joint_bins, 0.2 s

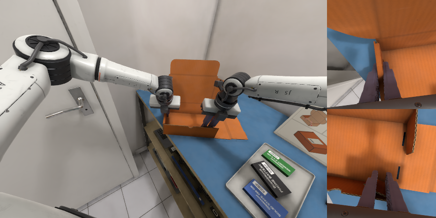R joints 103 19 -116 80 -75 61 46, 553 -70 892, 12 13 -98, 18 -98 -10, 18. L joints 103 23 -121 88 -103 59 82, 601 141 880, 40 7 -91, 18 -98 0, 9. Torso joints 356. Base. Camera 150 23 1333, 72 21 -67, 28 -96 0

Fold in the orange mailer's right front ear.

129 128 128 129 128 129 129 36 128 128 128 128 128 128 128 0 128 128 128 128
